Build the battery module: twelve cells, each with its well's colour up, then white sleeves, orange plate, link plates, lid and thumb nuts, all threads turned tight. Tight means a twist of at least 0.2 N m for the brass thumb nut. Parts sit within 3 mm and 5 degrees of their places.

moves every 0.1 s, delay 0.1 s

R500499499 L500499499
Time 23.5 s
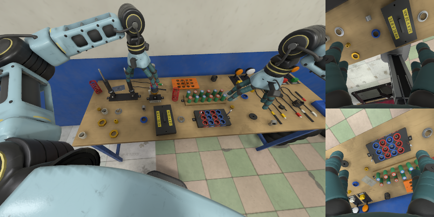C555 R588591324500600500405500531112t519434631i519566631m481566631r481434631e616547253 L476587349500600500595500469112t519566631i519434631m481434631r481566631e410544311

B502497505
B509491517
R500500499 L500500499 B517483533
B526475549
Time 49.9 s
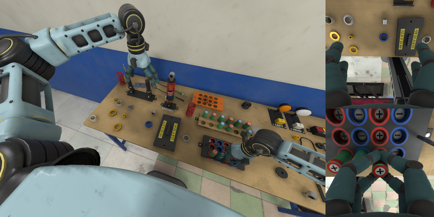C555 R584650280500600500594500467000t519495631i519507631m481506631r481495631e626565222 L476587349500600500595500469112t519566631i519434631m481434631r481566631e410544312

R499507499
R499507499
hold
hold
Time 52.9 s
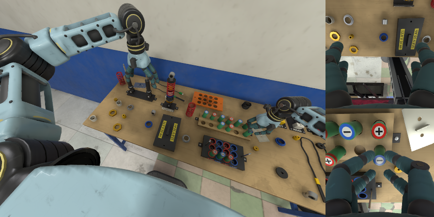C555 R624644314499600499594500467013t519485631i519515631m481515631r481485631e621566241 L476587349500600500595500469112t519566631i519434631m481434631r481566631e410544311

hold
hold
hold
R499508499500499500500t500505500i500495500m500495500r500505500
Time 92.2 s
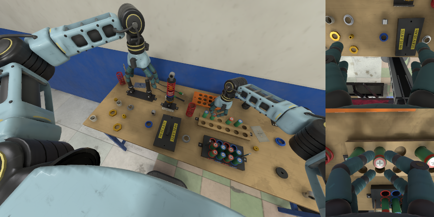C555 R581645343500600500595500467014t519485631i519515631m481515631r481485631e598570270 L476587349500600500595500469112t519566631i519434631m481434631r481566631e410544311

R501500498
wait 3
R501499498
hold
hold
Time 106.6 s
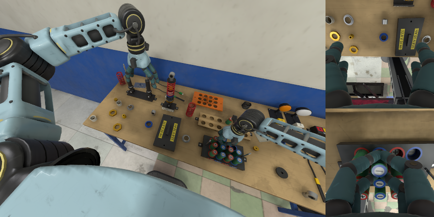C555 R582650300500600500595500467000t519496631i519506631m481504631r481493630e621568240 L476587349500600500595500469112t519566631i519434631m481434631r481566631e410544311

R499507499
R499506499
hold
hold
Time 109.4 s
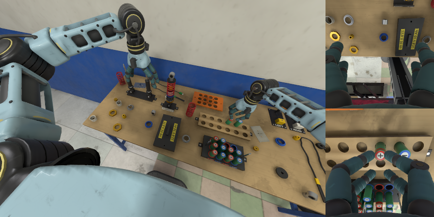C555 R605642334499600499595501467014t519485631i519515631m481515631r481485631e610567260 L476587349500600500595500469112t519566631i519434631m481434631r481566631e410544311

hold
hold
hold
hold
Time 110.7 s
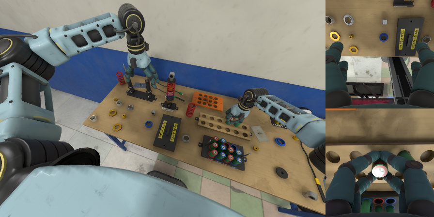C555 R605652334500600500595500467000t519493632i519507632m481507632r481493632e608571261 L476587349500600500595500469112t519566631i519434631m481434631r481566631e410544311

R494456484t500512494i500482491m500482491r500518491
R488452469
R481462451
R476476437
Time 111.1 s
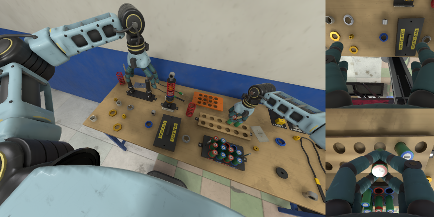C555 R603640329500600500595500467000t519495631i519506631m481505631r481494631e615565253 L476587348500600500595500469112t519566631i519434631m481434631r481566631e410544311

R472489428
R472497426
R474508433
R478517445
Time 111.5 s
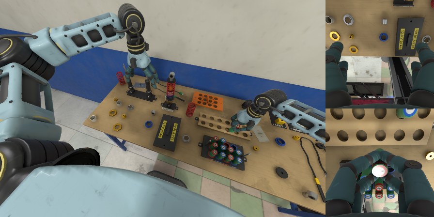C555 R595636309501600501595500467000t519495631i519506631m481505631r481494631e623563237 L476587349500600500595500469112t519566631i519434631m481434631r481566631e410544312

R484524462e504503483
R490524478
R495517489
R498510495
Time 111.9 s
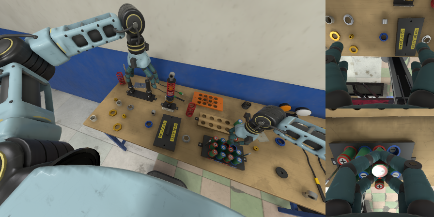C555 R591643298500600500595500467000t519495631i519506631m481505631r481494631e624564233 L476587349500600500595500469112t519566631i519434631m481434631r481566631e410544312

hold
hold
hold
hold
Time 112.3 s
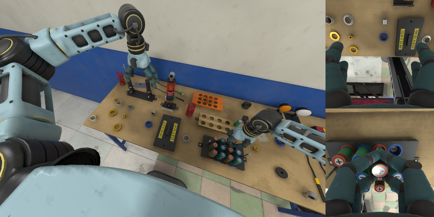C555 R591645297500600500595500467000t519495631i519506631m481505631r481494631e624564233 L476587349500600500595500469112t519566631i519434631m481434631r481566631e410544312

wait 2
R500501500
R500503500
R499505500
R499506499
R499506499
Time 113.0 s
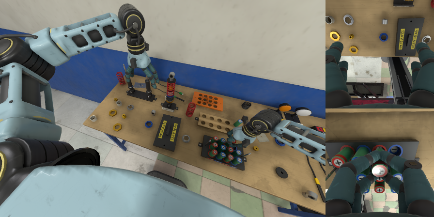C555 R591646297500600500595500467000t519495631i519506631m481505631r481494631e624565233 L476587349500600500595500469112t519566631i519434631m481434631r481566631e410544312

R500507499
R500507499
R500507499
R499507499
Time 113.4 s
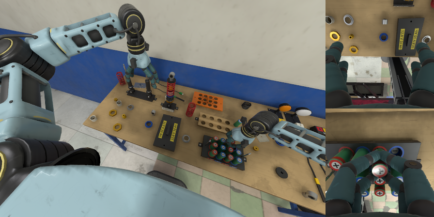C555 R591648297500600500595500467000t519495631i519506631m481505631r481494631e624566233 L476587349500600500595500469112t519566631i519434631m481434631r481566631e410544312

R499507499
R500506499
R500506499
R500506499
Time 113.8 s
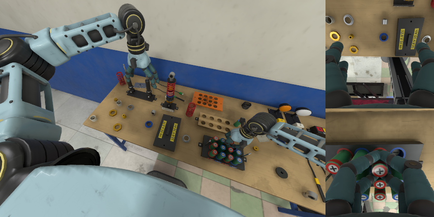C555 R591650297500600500595500467000t519495631i519506631m481505631r481494631e623567234 L476587349500600500595500469112t519566631i519434631m481434631r481566631e410544312

hold
R499503499
hold
hold
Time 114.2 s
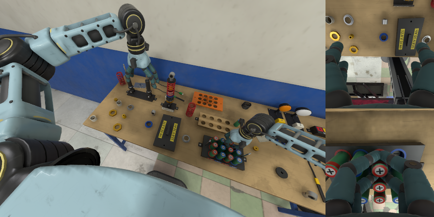C555 R591652297500600500595500467000t519495631i519506631m481505631r481494631e623567234 L476587349500600500595500469112t519566631i519434631m481434631r481566631e410544312

hold
R500500499
R500501499t500505497i500489494m500490494r500510494
R500502499t500497499i500500498m500501498r500500498
Rt500491500i500508500m500509500r500492500
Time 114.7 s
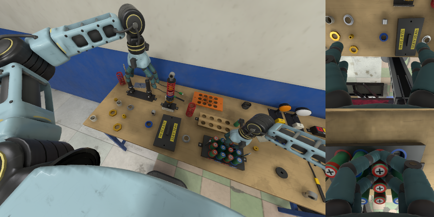C555 R591652297500600500595500467000t519494631i519506631m481506631r481494631e623567234 L476587349500600500595500469112t519566631i519434631m481434631r481566631e410544312

R500499499t500491501i500509501r500491501
R500492499i500509501m500507501r500492501
R499479499i500504500
R500465500
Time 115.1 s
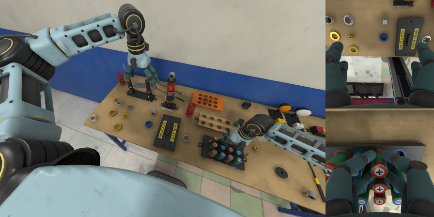C555 R591651297500600500595500467013t519485631i519514631m481514631r481486631e623567234 L476587349500600500595500469112t519566631i519434631m481434631r481566631e410544311

R504450505
R510442513
R522452527
R534468541
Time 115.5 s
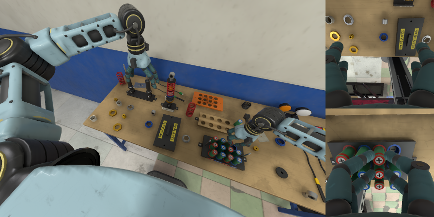C555 R592639299500600500595500467014t519485631i519515631m481514631r481485631e624563232 L476587349500600500595500469112t519566631i519434631m481434631r481566631e410544312

R543484552
R547493558e486498541
R548500559
R546507557r500501500
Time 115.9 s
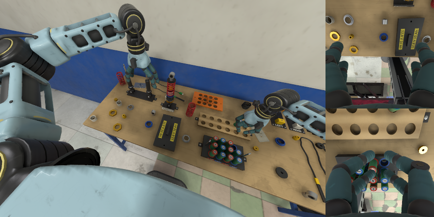C555 R605632315499600499595501467014t519485631i519515631m481514631r481485631e621561243 L476587349500600500595500469112t519566631i519434631m481434631r481566631e410544311

R537521545
R525534531
R514537516
R507533507
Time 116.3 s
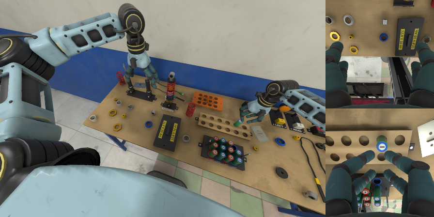C555 R616638329499600499595501467014t519485631i519515631m481515631r481485631e614565255 L476587349500600500595500469112t519566631i519434631m481434631r481566631e410544311

R503522502
hold
hold
hold
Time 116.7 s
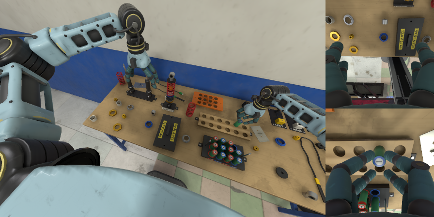C555 R617645330499600500595500467014t519485631i519515631m481515631r481485631e612568256 L476587349500600500595500469112t519566631i519434631m481434631r481566631e410544311

hold
hold
R499509498t500506500i500496500m500495500r500505500
R498518498
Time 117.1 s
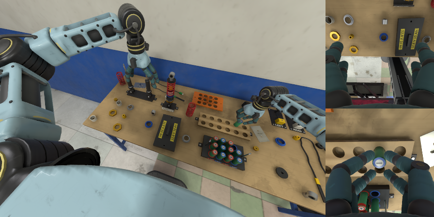C555 R617645330500600500595500467012t519486631i519514631m481514631r481486631e612568256 L476587349500600500595500469112t519566631i519434631m481434631r481566631e410544311

R498522498t500506500i500496500m500495500r500505500
R499519499t500506500i500496500m500495500r500505500
R499512499t500505500i500496500m500495500r500505500
R499502499i500496500m500495500r500505500
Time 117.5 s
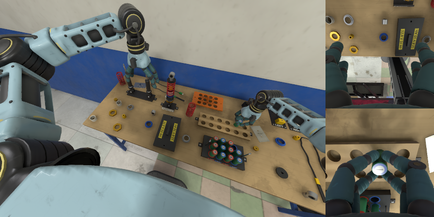C555 R617651330500600500595500467000t519494632i519509631m481508631r481492631e610571258 L476587349500600500595500469112t519566631i519434631m481434631r481566631e410544311

R499485498i500496501
R498469495t499502499i500499500m500498499r500502499
R493456484t499506497i500493497m500492496r500508496
R486452469t500509496i500489494m500487494r500513494
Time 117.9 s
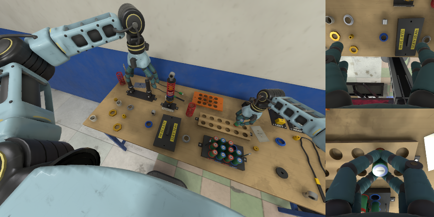C555 R616645329500600500595500467000t519495631i519508632m481507632r481493632e613568255 L476587349500600500595500469112t519566631i519434631m481434631r481566631e410544311

R477462452t500512494i500483491m500482491r500518491
R471476439
R467489431
R466497429
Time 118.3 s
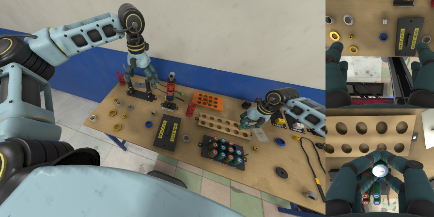C555 R610636316501600501595500468000t519496631i519507631m481506631r481495631e620563244 L476587349500600500595500469112t519566631i519434631m481434631r481566631e410544311

R469508436
R473517446
R482523463
R489524478
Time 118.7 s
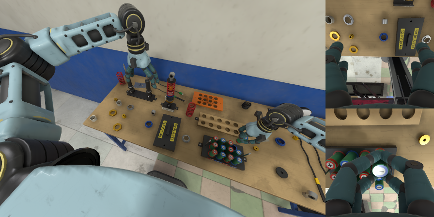C555 R601640297500600501595500467000t519496631i519507631m481506631r481495631e625563227 L476587349500600500595500469112t519566631i519434631m481434631r481566631e410544312

R495518490e500501500
hold
hold
hold
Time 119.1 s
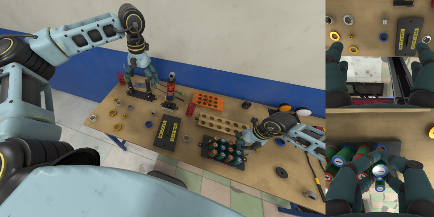C555 R600644294500600500595500467000t519496631i519507631m481506631r481495631e625563226 L476587349500600500595500469112t519566631i519434631m481434631r481566631e410544311

hold
R499499499
hold
R498500499
R498501499
R498503498
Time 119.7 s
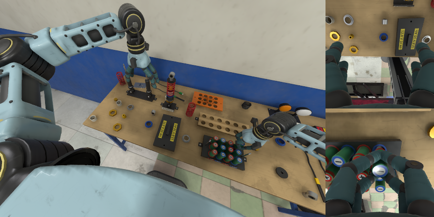C555 R600644294500600500595500467000t519496631i519507631m481506631r481495631e625563227 L476587349500600500595500469112t519566631i519434631m481434631r481566631e410544312

R499505498
R499506499
R499507499
R499507499
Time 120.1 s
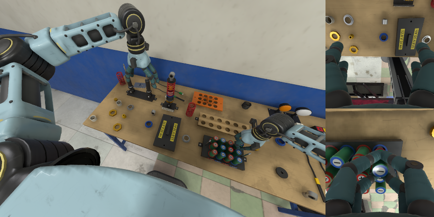C555 R599646294500600500595500467000t519496631i519507631m481506631r481495631e625563227 L476587349500600500595500469112t519566631i519434631m481434631r481566631e410544312

R500507499
R500507499
R500507499
R499507499
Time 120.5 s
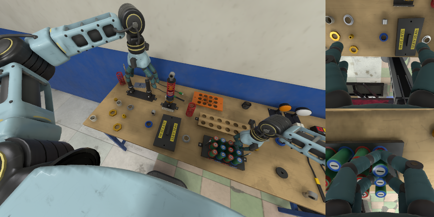C555 R599649294500600500595500467000t519496631i519507631m481506631r481495631e625564228 L476587349500600500595500469112t519566631i519434631m481434631r481566631e410544312

R499507499
R499506499
R500506499
hold
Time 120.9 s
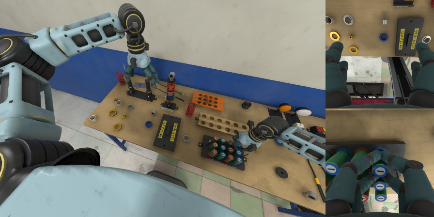C555 R599651294500600500595500467000t519496631i519507631m481506631r481495631e625565228 L476587349500600500595500469112t519566631i519434631m481434631r481566631e410544312

hold
hold
R499500499
hold
hold
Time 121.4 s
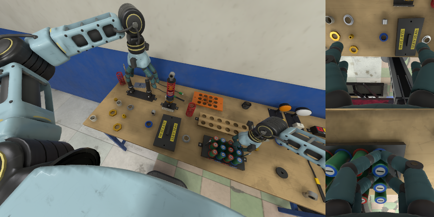C555 R599652294500600500595500467000t519496631i519507631m481506631r481495631e625565228 L476587349500600500595500469112t519566631i519434631m481434631r481566631e410544312

hold
R499501499 L500498499t500494500i500506500m500506500r500494500
R499502499t500505496i500490494m500489494r500510494 L500497499t500488500i500512500m500512500r500488500
Rt500496499i500500498m500500498r500499498 L500496499t500488500i500512500m500512500r500488500
R500502499t499490500i500507500m500508500r500491500 L499496499t500489500i500511500m500511500r500489500
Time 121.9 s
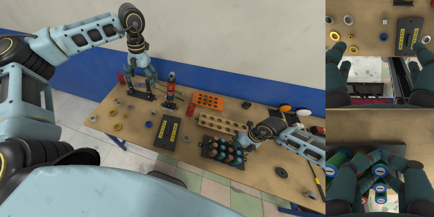C555 R599652294500600500595500467000t519495630i519507630m481506631r481494631e625565229 L476586349500600500595500469096t519556631i519444631m481444631r481557631e410544312

R500499499t499490501i500508501m500509500r500491500 L499495499t500489500i500511500m500511500r500489500
R500492499i500508502m500508501r500493501 L499495499t500489500i500511500m500511500r500489500
R499479499i500504501 L499495499t500489500i500511500m500511500r500489500
R499467499 L499495498t500489500i500511500m500511500r500489500
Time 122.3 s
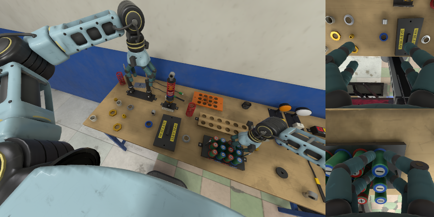C555 R599650294500600500595500467013t518485631i519515631m481514631r481486631e625565228 L476585349500600500595500469071t519543631i519456631m481456631r481544631e410543312

R499458499 Lt500489500i500511500m500511500r500489500
R500455499 Lt500488500i500511500m500511500r500489500
R500459500 L500499499t500488500i500512500m500512500r500488500
R500468499 Lt500494500i500512500m500512500r500488500
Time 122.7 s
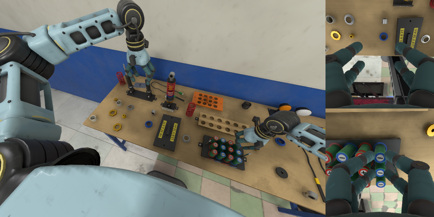C555 R599638294500600500595500467014t518485631i519515631m481515631r481486631e626561225 L476584349500600500595500469044t519528631i519468632m481468632r481532632e411543312

R499480499 Lt500495500i500506500m500506500r500494500
Li500505500m500505500r500495500
Lt500494498i500507498m500507498r500493498
Lt500499499i500502499m500502499r500498499
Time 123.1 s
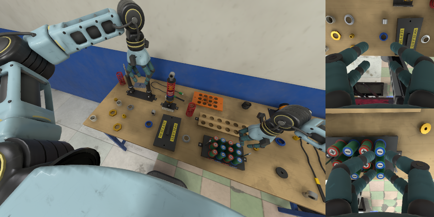C555 R599633294500600500595500467014t518485631i519515631m481515631r481486631e626560224 L476584349500600500595500469031t519523631i519476631m481476631r481524631e411543312

Li500501500m500501500r500499500
Lt500502501
hold
hold
L499499498
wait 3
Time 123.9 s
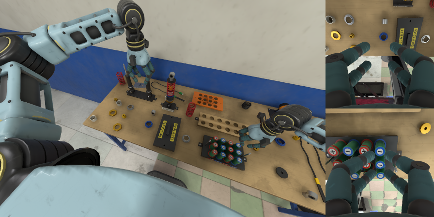C555 R599633294500600500595500467014t518485631i519515631m481515631r481486631e626560224 L476584349500600500595500469030t519524631i519477631m481477631r481523631e411543312

hold
R500499500 B501501496
B504502485
L499500499 B510504470
R500500500 B515506454
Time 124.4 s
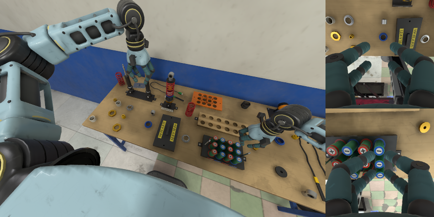C555 R599633294500600500595500467014t518485631i519515631m481515631r481486631e626560225 L476584349500600500595500469030t519524631i519477631m481477631r481523631e411543312

B519507442
B521508433
B523508428
B524508426
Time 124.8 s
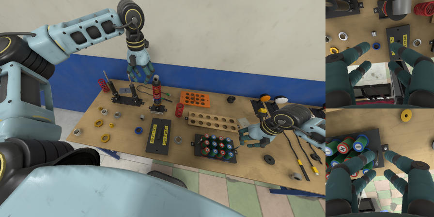C555 R599633294500600500595500467014t518485631i519515631m481515631r481486631e626560222 L476585349500600499595500469030t519524631i519477631m481477631r481523631e413543315

B523508429
B520508436
B516506447
B512505461
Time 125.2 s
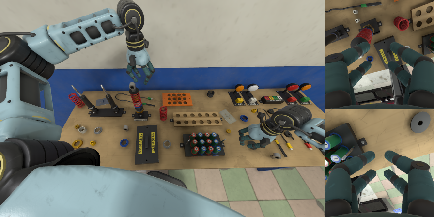C555 R599633294500600500595500467014t518485631i519515631m481515631r481486631e626560222 L476585348500600499595500469030t519524631i519477631m481477631r481523631e412543313

B508503477
hold
hold
hold
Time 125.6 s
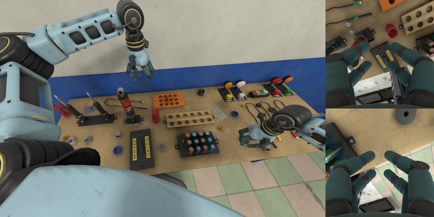C555 R599633294500600500595500467014t518485631i519515631m481515631r481486631e626560224 L476584348500600500595500469030t519524631i519477631m481477631r481523631e410543311

hold
hold
R500486500 L496495502499490500500
R499470499 L492490503499479500500
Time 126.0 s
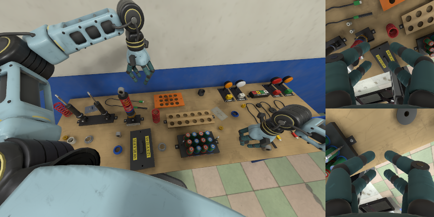C555 R599633294500600500595500467014t518485631i519515631m481515631r481486631e626560224 L476584349500600500595500469030t519524631i519477631m481477631r481523631e410543312

R499452497 L486489505498464500500
R498441494 L482492506497453500500
R497441490 L479496508496445501500
R496446487 L478499509495442501500
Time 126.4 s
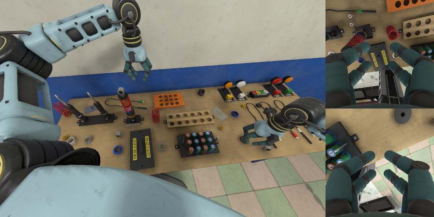C555 R599619293500600501595500467014t518485631i519515631m481515631r481486631e626557221 L472582350501600497600500506030t519524631i519477631m481477631r481523631e409543311

R496461484 L478500510495441502500
R496474484 L478500510495441503500e496498497
R496487487 L478499510495440504500e497496497
R498493492 L479499509495440505500
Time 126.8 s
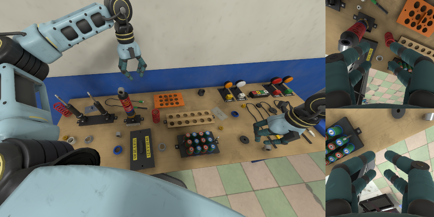C555 R598607289500600500595500467014t518485631i519515631m481515631r481486631e627555217 L466582353502600492578503563030t519524631i519477631m481477631r481523631e407542309

L479499509494440505500
L479500510494440506500
L478500510494441507500
L478500509494441508500
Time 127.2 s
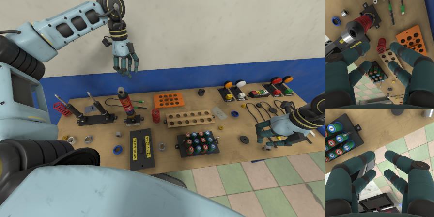C555 R598606288500600500595500467014t518485631i519515631m481515631r481486631e627554217 L460581357503599487525511596030t519524631i519477631m481477631r481523631e406542309

L478500509494441508500
L478499509494441509500
L478499509494441510500e502496501
L478499509494441511500
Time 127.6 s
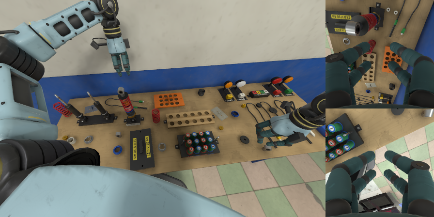C555 R598606288500600500595500467014t518485631i519515631m481515631r481486631e627554217 L453581360504598483464517591030t519524631i519477631m481477631r481523631e406542308

L479500510494441511500
L479500510494441511500
L479503509493441512500
L478509509493442513500
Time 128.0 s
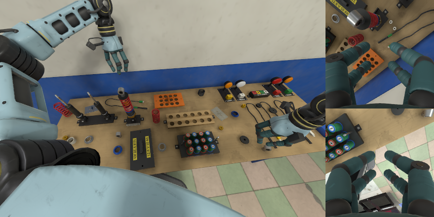C555 R598606288500600500595500467014t518485631i519515631m481515631r481486631e627555217 L447582363505598479416515551030t519524631i519477631m481477631r481523631e407542309

L479524508493445513500
L481541508494450512500
L486557506495462510500
L490567503497474507500e500517503
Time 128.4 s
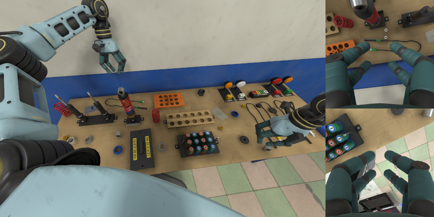C555 R598606288500600500595500467014t518485631i519515631m481515631r481486631e627555217 L440589366506596474400505496030t519524631i519477631m481477631r481523631e407545310

L495573501
L497575499500493502500
L499576498
L499576498
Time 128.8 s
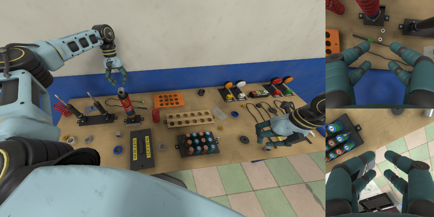C555 R598606288500600500595500467014t518485631i519515631m481515631r481486631e627555217 L439609366506596473402500480030t519524631i519477631m481477631r481523631e407549310

L499576499
L500575499
L500570499
L500562498
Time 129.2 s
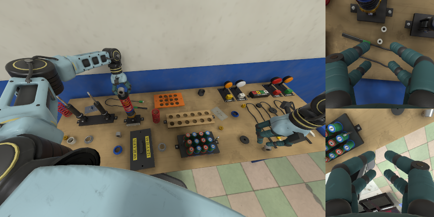C555 R598606288500600500595500467014t518485631i519515631m481515631r481486631e627555217 L439635366506596472402499478030t519524631i519477631m481477631r481523631e411560313

L500549498
L500536498
L500522499
hold
